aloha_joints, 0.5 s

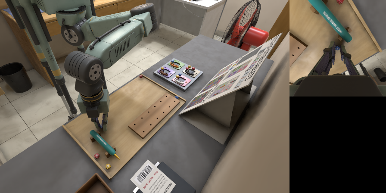R joints -33 108 87 106 -108 -88 -34, 668 -180 36, 0 0 -100, -63 -77 0, 14. Torso joints 571. Base. Camera 996 -302 520, -48 50 -72, 70 72 3
[-0.572, 1.879, 1.511, 1.849, -1.883, -1.544, -0.596, 0.12, 0.571, 0.000, 0.000, 0.000]

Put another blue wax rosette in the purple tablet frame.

[-0.571, 1.888, 1.494, 1.839, -1.897, -1.560, -0.593, 0.08, 0.571, 0.000, 0.000, 0.000]
